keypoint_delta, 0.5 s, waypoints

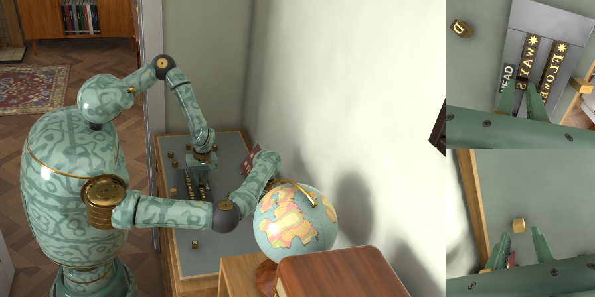R 187 1027 1090, 0 100 0, -91 0 -42, 35. L -29 1042 1249, -1 100 0, -98 0 -22, 19. Base. Camera 1941, 3 58 82, 100 -5 0

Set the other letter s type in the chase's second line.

R500500500 L501510497511500503489499498 B500500500
